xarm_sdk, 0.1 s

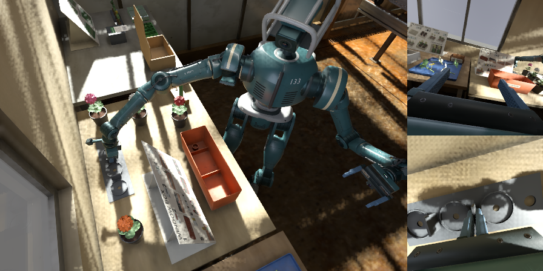R 506 -650 29, 15 -16 -98, -74 -68 0, 6. L 426 367 278, 64 -76 -7, -77 -64 2, 110. Base. Camera 949 -80 1045, -58 -15 -80, -32 95 5
right.set_servo_cartesian([506.2, -649.6, 29.2, -179.8, -12.7, -47.4])
right.set_gripper_position(43)
left.set_servo_cartesian([425.8, 367.3, 277.6, 160.6, -85.8, -30.6])
left.set_gripper_position(850)
base.move(0.0, 0.0, 0.0)

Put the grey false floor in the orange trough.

right.set_servo_cartesian([505.7, -648.8, 42.3, -179.7, -12.6, -47.4])
right.set_gripper_position(3)
base.move(-0.1, 0.0, 0.0)
